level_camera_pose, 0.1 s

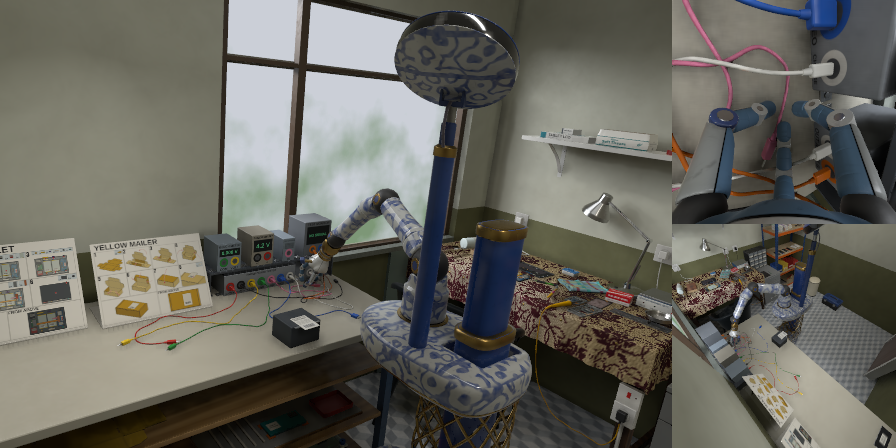R -57 796 1980, -44 87 22, 1 -24 97, 22, tips 0 -19 146, 16 10 146, -16 9 147. Base. Camera 818, 2 26 97, 100 -9 0
R486699745456587522501476597022t500500500i500500500m500500500 B500500500

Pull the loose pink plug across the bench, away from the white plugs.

R486699745456587521499476597022m500501500
